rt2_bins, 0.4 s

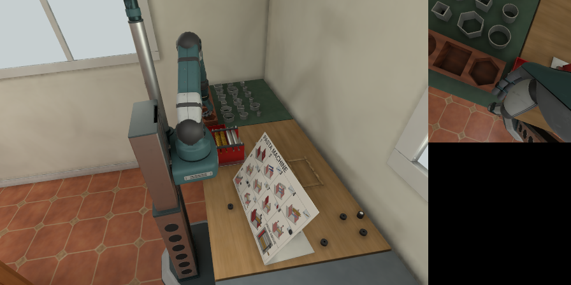R 155 517 113, -52 36 -77, 77 -19 -61, 16, tips 15 31 125, 24 63 126, 6 62 126. Base. Camera 46 -744 865, 11 78 -62, 98 -19 -8

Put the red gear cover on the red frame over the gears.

0 138 118 122 95 136 83 211 128 128 128 128 128 128 128 128 128 128 128 128
